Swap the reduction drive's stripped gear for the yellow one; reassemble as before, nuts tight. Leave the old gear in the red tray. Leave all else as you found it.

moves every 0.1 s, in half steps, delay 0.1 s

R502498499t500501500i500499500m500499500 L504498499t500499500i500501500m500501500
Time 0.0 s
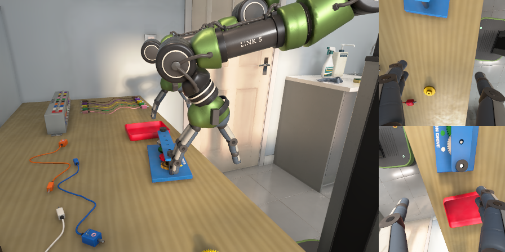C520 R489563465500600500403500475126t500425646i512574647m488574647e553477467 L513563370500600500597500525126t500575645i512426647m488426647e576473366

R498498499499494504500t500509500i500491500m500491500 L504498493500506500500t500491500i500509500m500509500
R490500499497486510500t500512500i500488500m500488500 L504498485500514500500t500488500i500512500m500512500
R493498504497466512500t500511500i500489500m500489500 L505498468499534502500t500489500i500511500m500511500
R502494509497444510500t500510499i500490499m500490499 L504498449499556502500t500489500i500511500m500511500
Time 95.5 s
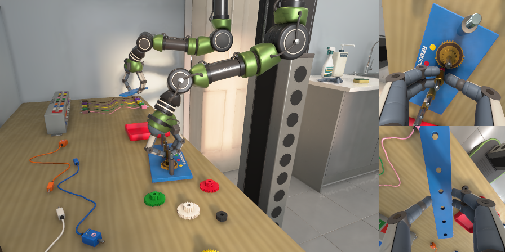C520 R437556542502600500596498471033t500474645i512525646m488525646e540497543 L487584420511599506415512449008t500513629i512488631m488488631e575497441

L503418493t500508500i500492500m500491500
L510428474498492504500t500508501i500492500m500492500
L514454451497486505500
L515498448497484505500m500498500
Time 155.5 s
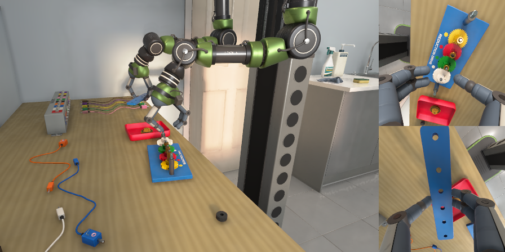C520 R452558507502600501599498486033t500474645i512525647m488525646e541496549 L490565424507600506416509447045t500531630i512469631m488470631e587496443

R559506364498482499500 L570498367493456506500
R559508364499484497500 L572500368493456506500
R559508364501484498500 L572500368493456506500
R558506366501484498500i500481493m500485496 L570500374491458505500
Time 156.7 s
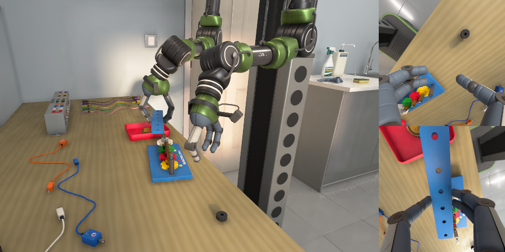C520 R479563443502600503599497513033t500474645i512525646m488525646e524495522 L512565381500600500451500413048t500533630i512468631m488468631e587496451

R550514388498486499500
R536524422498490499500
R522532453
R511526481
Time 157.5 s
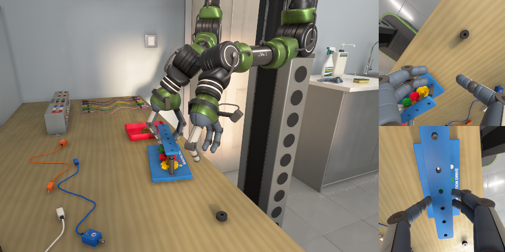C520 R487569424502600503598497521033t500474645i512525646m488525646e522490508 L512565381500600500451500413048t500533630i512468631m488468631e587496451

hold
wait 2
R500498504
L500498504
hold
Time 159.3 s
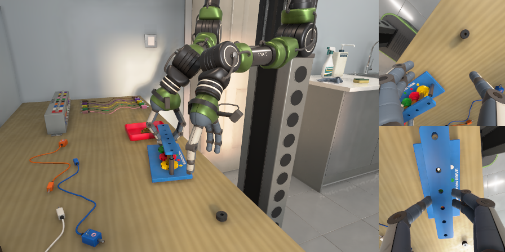C520 R486569425502600503598497521033t500474645i512525646m488525646e522490508 L512565381500600500451500413116t500568646i512435647m488435647e587496451

Lt500502500
Li500499500m500499500
R501500503 Lt500492500i500509500m500509500
R500502504498500499500 Lt500488500i500512500m500512500
R500506504 Li500511499m500510499
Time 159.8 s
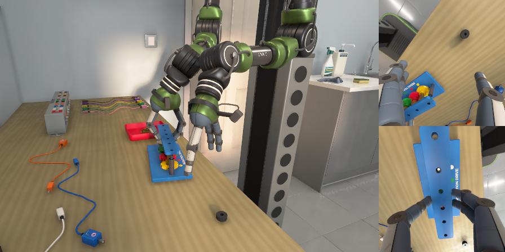C520 R486569425502600503598497521033t500474645i512525646m488525646e522490508 L512565381500600500451500413122t500570646i512431647m488432647e587496451

R500510504 Lt500490499i500510499m500510499
R501514503 Lt500490499i500511499m500511499
R501516503 Lt500489500i500512500m500512500
R501518503 Lt500488500i500513500m500512500
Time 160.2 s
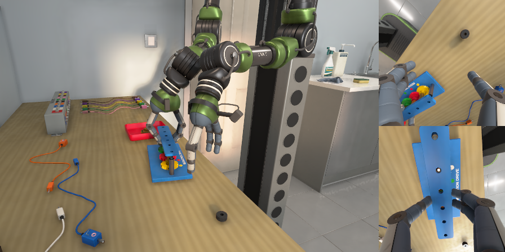C520 R486571425503600502598497521033t500474645i512525646m488525646e522490508 L512565381500600500451500413098t500558646i512444646m488443646e587496451

R501518503 Lt500488500i500513500m500513500
R501514503 Lt500489500i500513500m500512500
Lt500488500i500512500m500512500
Lt500488500i500512500m500512500
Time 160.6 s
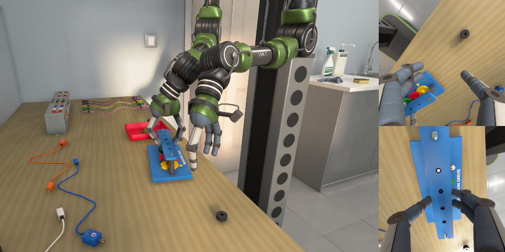C520 R486574425503600503598497521033t500474645i512525646m488525646e522490507 L512565381500600500451500413069t500544646i512459646m488458646e587496451

Lt500488500i500512500m500512500
Lt500488500i500511500m500512500
Lt500498499i500501500m500501500
L501498503t500494498i500504499m500504499
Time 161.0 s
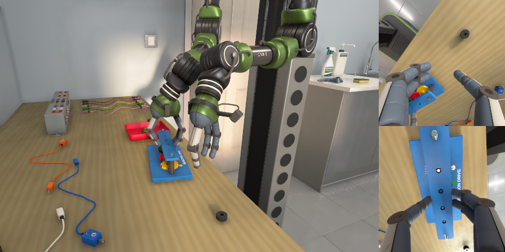C520 R486574425503600502598497521033t500474645i512525646m488525646e522490507 L512565381500600500451500413038t500529646i512474646m488473647e587496451

Lt500498500i500501500m500501500
Lt500495500i500504500m500504500
Lt500500501i500500501m500501501
Lt500499500i500501500m500501500
Rt500516495i500485495m500488497 Lt500496499i500503499m500504499
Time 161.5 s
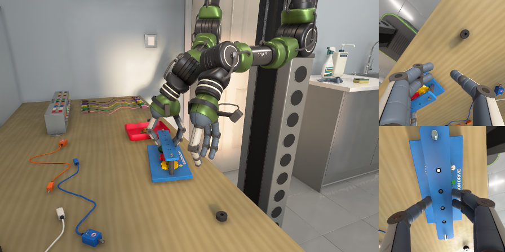C520 R486574425503600502598497521034t500474645i512525646m488525646e522490507 L512565381500600500451500413031t500525645i512476646m488476646e587496451

Rt500506498i500494498m500495499 L501498503500498500500t500499500i500501500m500501500
R501498503500502500500t500499500i500501500m500501500 L501498503500496500500t500497499i500503499m500503499
R501484503t500498500i500502500m500502500 L503498497t500501501i500500501m500500501
R501468503500500500500t500497500i500503500m500503500 L505498494
R499450513m500503500 L508498488500498500500
R495442526i500503500m500502500 L509500486500496500500
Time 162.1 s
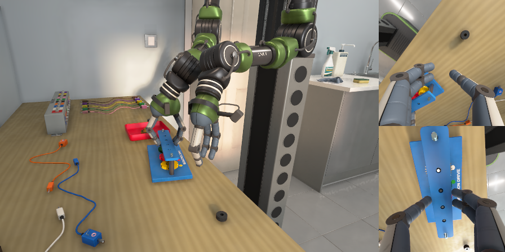C520 R486572425503600502598497521039t500471645i512527647m488527646e522490507 L512565381500600500452500412029t500524645i512477647m488477647e587496451

R486454559498504499500t500499500 L508500482500496500500
R476472590498508499500m500501500 L510500478500494500500
R467490619499510497500t500499500 L513498473503492499500
R462496634501512498500 L515498467503490499500
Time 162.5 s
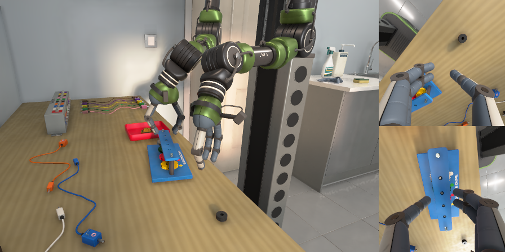C520 R484565434503600502598497519043t500470645i512530647m488529646e524494520 L514565377500600501454501411030t500524646i512477647m488477647e585496450

R461498641500512500500 L518500462503488499500
R460498643500512500500 L519502460503488499500
R462500643500512500500 L520504456501486498500
R460500643500512500500 L520506456501486498500
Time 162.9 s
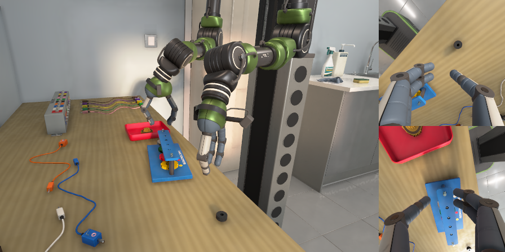C520 R477565455504600501599496513043t500469645i512530647m488530646e528497537 L516565371500600503460503408030t500524646i512477647m488477647e581497448

R460500644500512500500 L520510456501486498500
R460498644500512500500 L521510455503486499500
R461498645500512500500 L519514458503488499500
R462498643500514500500 L519516460503488499500
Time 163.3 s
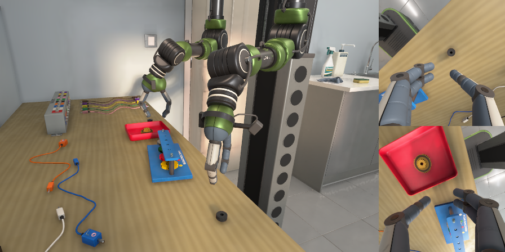C520 R471565478505600500600495506044t500469645i512530647m488530646e536497549 L519567364501600504467504406030t500524646i512477647m488477647e578497445

R462500643502514501500 L514526469
R460500643502512501500 L511534481500494500500
R460500643502512501500 L508540488
R460500643500512500500 L506544492500498500500
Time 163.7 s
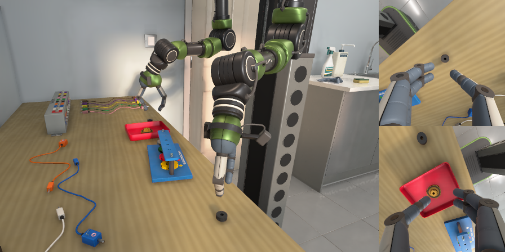C520 R465565497505600500600495500044t500469645i512530647m488530646e544496554 L521570360501600505471505404030t500524646i512477647m488477647e575497442

R462508639499512502500 L505540494500498500500
R466524630500512500500 L504534495
R473554600 L503528499
R483584565502506501500 L502524501
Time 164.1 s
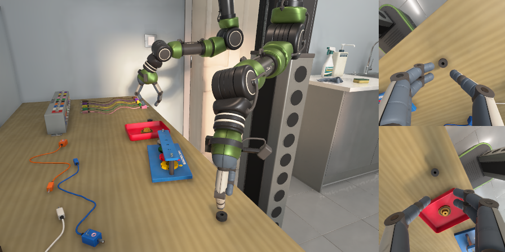C520 R458567521506600499600494493044t500469645i512530647m488530646e552494549 L522577358501600505472505404030t500524646i512477647m488477647e574497440

R493590534 L502522501
R498576514 L500518500
R499548506 L502514501
hold
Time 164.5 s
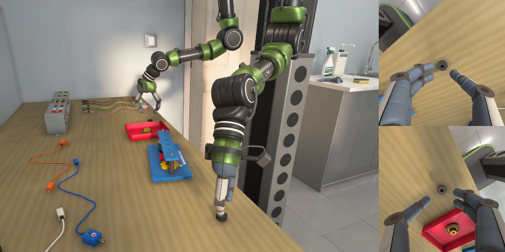C520 R456580527506600499599494491044t500469645i512530647m488530646e549495547 L522581358501600505472505404030t500524646i512477647m488477647e573497439

R502510501
hold
R502500501
hold
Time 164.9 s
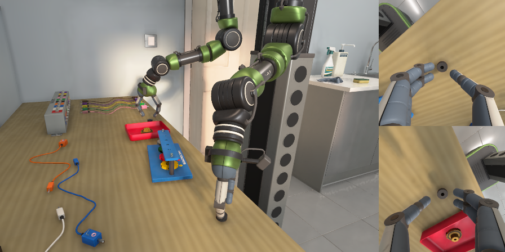C520 R456582527505600500599495491044t500469645i512530647m488530646e549495547 L522582358501600505472505404030t500524646i512477647m488477647e573497439

R502500501t500503500i500497500m500497500
R502510501t500504500i500495500m500495500 L502510501
R503522499 L503522499
R503532499t500504500i500495500m500495500 L503532499
R503532499t500501500i500499500m500499500 L503532499
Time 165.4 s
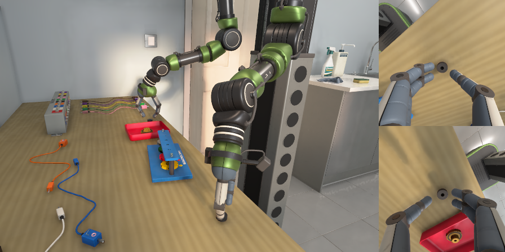C520 R457583527505600500599495491036t500472645i512526646m488526646e549495547 L522583358501600505472505404030t500524646i512477647m488477647e573497439

R503524499t500508498i500494498m500494498 L502524501
Rt500501500i500498500m500499500
Rt500509498i500493499m500493499
Rt500500501i500500501m500500501
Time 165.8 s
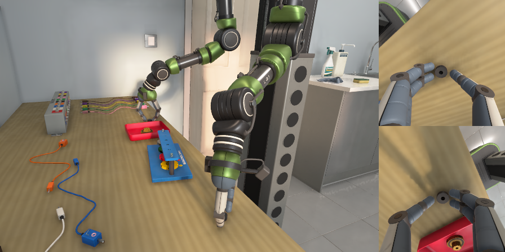C520 R457587526505600500599495491027t500477644i512522646m488522646e547496547 L522588358501600505472505404030t500524646i512477647m488477647e572497437

Rt500498501i500502501m500502501
hold
hold
hold
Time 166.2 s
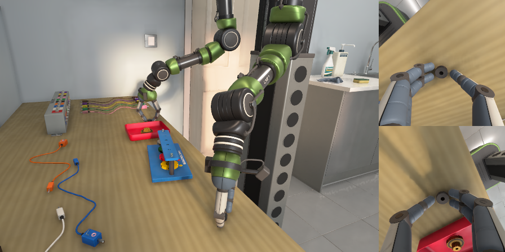C520 R457588526505600500599495491029t500476645i512523647m488523647e547496547 L522588358501600505472505404030t500524646i512477647m488477647e572497437

hold
L501500498
hold
hold
L502498501
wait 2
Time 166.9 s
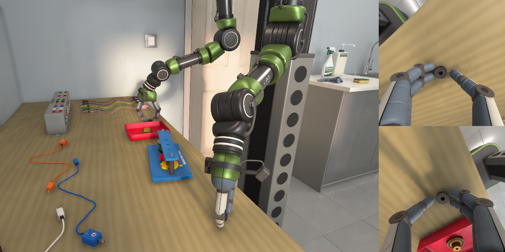C520 R457587526505600500599495491029t500476645i512523647m488523647e547496547 L522588358501600505472505404030t500524646i512477647m488477647e572497437

Rt500502500i500496500m500496500 Lt500496500i500504500m500504500
Rt500504500i500495500m500495500 Lt500495500i500506500m500506500
Ri500495500m500495500 Lt500494500m500506500
Rt500504500i500495500m500495500 Lt500495500i500506500m500506500
Rt500504500i500495500m500495500 Lt500495500i500506500m500506500
Rt500504501i500494500m500495500 Lt500499499i500501499m500502499
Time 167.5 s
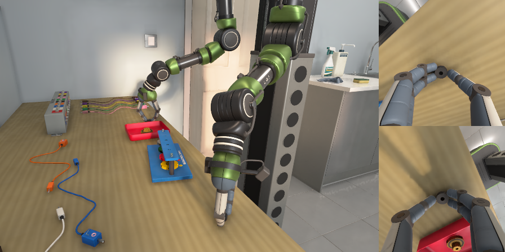C520 R457587526505600500599495491019t500480645i512517647m488517647e547496547 L522588358501600505472505404018t500518646i512483647m488483647e572497437

Rt500499500i500499500m500497500 Lt500493497i500504498m500505498
Rt500505498i500495498m500496498 Lt500487495i500509496m500509496
Rt500512495i500491496m500492496 Lt500483493i500513495m500513495
Rt500517493i500487495m500489495
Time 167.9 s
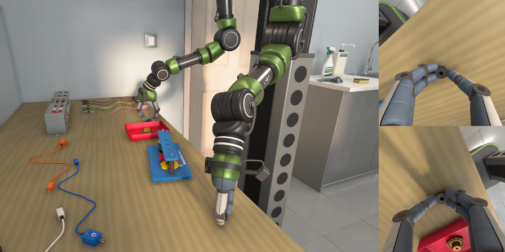C520 R457587526505600500599495491017t500481645i512515647m488515647e547496547 L522588358501600505472505404016t500517645i512484647m488484647e572497437

R501498503i500488495 L502496501m500514495
R501484503m500489496 L502488501
R502466501i500487495 L502474501
R502438501 L502456501
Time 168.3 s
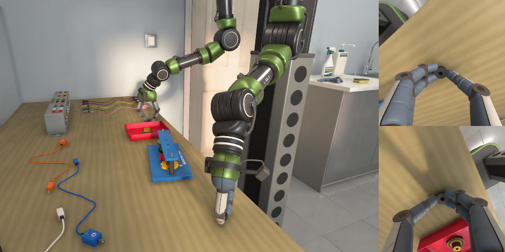C520 R457587527505600500599495491015t500483644i512515647m488514646e547496547 L522587358501600505472505404015t500516645i512484646m488484647e572497437

R503414499 L502438501
R504396491500496500500 L500424504500498500500
R507392479500490500500 L497416507500496500500
R518410447500478500500 L491416515500488500500
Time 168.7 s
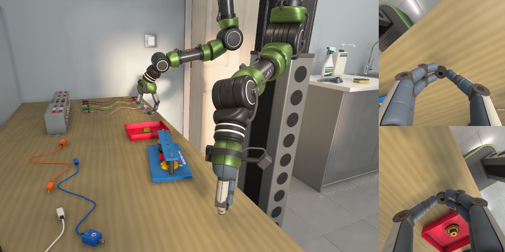C520 R457574526505600500600495492015t500483644i512515647m488514646e552495549 L522578358501600505473505404015t500516645i512484646m488484647e574497440

R529436414500466500500 L484422526500482500500
R538466385500456500500 L471436544500468500500
R543484370498450499500 L461454561501456498500
R543494364498448499500 L449472576501444498500
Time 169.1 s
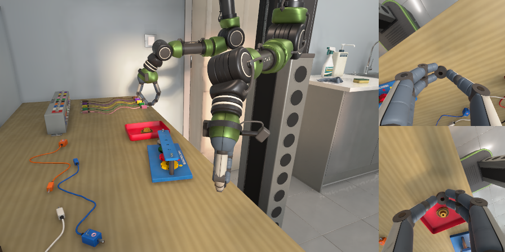C520 R461564513505600501599495509015t500483644i512515647m488514646e551494553 L519566362500600505484505401015t500516645i512484646m488484647e576497443

R545498360498446499500 L442484583500436500500
R545500360498446499500 L439494589500432500500
R546500358498446499500 L436498591499430502500
R546500358498446499500 L437498592500430500500
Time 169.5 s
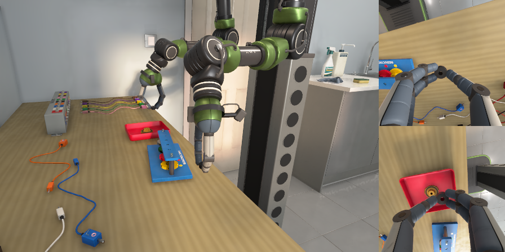C520 R467563491504600503593495537015t500483644i512515647m488514646e543496554 L510564375499600505517505402015t500516645i512484646m488484647e575497441

R546500358498444499500 L437498592500430500500
R546500358498444499500 L439498589500432500500
R545500360498446499500 L443500584502436501500
R544500368498450499500 L450502574502444501500
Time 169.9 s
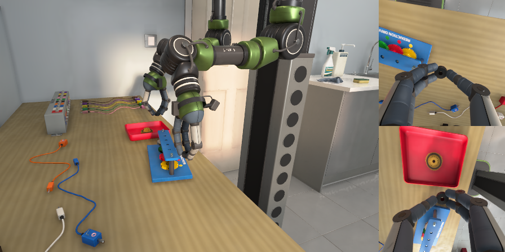C520 R474563469504600504578495563015t500483644i512515647m488514646e534497547 L500564389498600504552504415015t500516645i512484646m488484647e569497438

R539500382498454499500 L457504564502454501500
R531510409498464499500 L469510547502466501500
R521518441498476499500 L481516531502478501500
R512520470 L492516518
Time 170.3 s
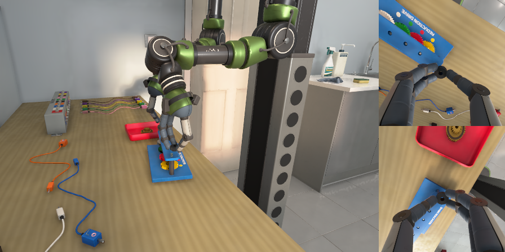C520 R479564453503600505562495578015t500483644i512515647m488514646e530497540 L494565398496600503570505429015t500516645i512484646m488484647e564497437

R506512487 L496510509502494501500
hold
hold
hold
